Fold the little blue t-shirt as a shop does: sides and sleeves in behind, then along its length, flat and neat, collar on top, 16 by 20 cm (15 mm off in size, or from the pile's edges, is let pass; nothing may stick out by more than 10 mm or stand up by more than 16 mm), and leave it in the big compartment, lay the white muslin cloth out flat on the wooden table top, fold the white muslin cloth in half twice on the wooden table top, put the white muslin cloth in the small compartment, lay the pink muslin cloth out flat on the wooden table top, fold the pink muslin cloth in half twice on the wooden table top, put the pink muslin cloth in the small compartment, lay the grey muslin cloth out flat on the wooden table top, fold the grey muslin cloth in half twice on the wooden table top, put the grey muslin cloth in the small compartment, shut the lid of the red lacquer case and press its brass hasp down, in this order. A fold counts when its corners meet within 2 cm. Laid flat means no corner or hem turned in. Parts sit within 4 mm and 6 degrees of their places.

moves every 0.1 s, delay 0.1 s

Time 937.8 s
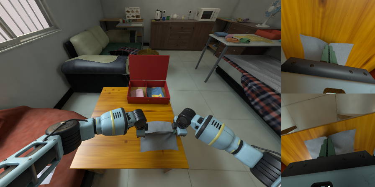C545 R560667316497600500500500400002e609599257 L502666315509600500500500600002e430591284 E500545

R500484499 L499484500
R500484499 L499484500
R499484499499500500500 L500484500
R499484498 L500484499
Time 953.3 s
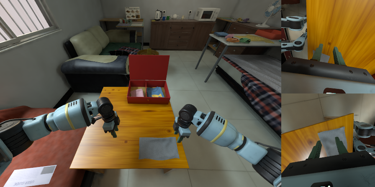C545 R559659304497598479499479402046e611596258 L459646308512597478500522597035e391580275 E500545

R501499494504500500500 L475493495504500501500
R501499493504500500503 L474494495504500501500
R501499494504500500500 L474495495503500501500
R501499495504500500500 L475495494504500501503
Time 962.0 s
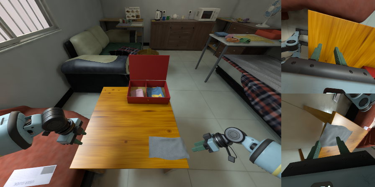C545 R582662290439579498434447447052e635585225 L418640298507600500500500600041e362564246 E500545

R507503498493509508500
R507503498493509508500
R507504498493509508500
R506504498493509508500
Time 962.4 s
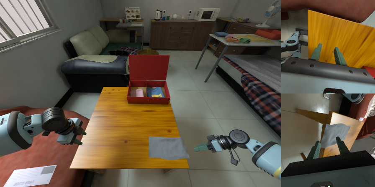C545 R585664289429570499435434463052e634588223 L418640298507600500500500600041e362564246 E500545

R504504497493509508500
R504504497494509508500
R504505498494509508500
R503507498493508509500
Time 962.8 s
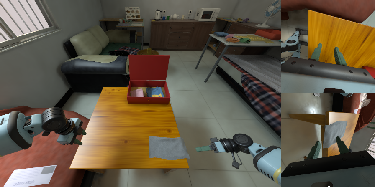C545 R587666288421561503440423479052e632591221 L418640298507600500500500600041e362564246 E500545

R502507498493507510500
R502509498494505510500
R502510498494504510500
R501508499495504508500
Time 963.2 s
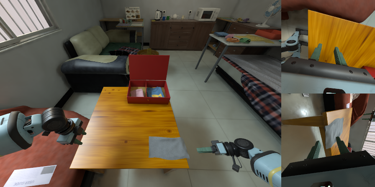C545 R588669287413549505450413493052e627597223 L418640298507600500500500600041e362564246 E500545

R500506499497502505500
hold
hold
hold
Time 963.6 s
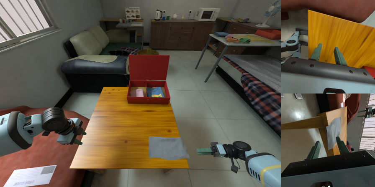C545 R588671286410544506456410498052e625599224 L418640298507600500500500600041e362564246 E500545

R498502499499501500500e501498501
R496504500e500499502
R495505501500500500500
R492505500
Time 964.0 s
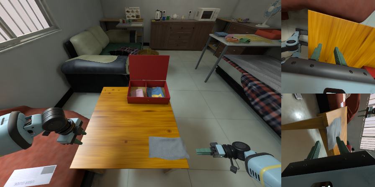C545 R586673286410544506456410499052e624600225 L418640298507600500500500600041e362564246 E500545

R490505500
R489506500
R489505500
R490504500500500500497
